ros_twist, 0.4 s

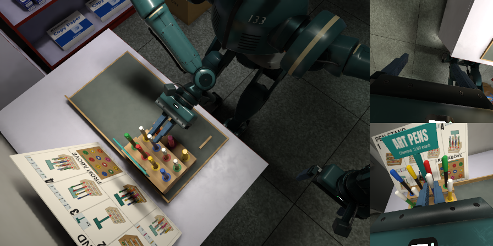R 521 58 176, 92 -1 -38, -1 -100 -1, 13. L 337 474 188, 0 0 -100, 0 -100 0, 110. Base. Camera 598 267 824, -24 -25 -94, -70 72 -2

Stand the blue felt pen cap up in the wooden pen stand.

right_twist: {linear: {x: 0.000, y: 0.001, z: -0.025}, angular: {x: 0.00, y: 0.00, z: 0.00}}
right_gripper: {position: 0.000}
left_twist: {linear: {x: 0.000, y: 0.000, z: 0.000}, angular: {x: 0.00, y: 0.00, z: 0.00}}
left_gripper: {position: 0.110}
cmd_vel: {linear: {x: 0.000, y: 0.000}, angular: {z: 0.000}}
